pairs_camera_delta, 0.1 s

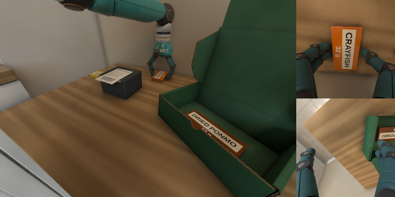R 251 78 57, -2 80 60, -51 -53 68, 126, tips 0 -75 146, 12 74 147, -12 74 146. L 63 -121 559, 0 82 57, -91 -24 35, 68, tips 0 43 146, 12 -42 147, -12 -42 147. Base. Head 46 35. Camera 240, 0 -82 -57

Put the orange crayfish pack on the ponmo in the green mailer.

R: position x=+0 y=+0 z=+0 thumb thumb_x=+0 thumb_y=-1 thumb_z=+0 index index_x=+0 index_y=+0 index_z=+0 middle middle_x=+0 middle_y=+0 middle_z=+1 | L: position x=+0 y=+0 z=+0 grip=-6 thumb thumb_x=+0 thumb_y=-5 thumb_z=+0 index index_x=+0 index_y=+5 index_z=+0 middle middle_x=+0 middle_y=+5 middle_z=+0 | base forward=+0 left=+0 turn_left=+0.0 | head pan=-0.1 tilt=+0.0
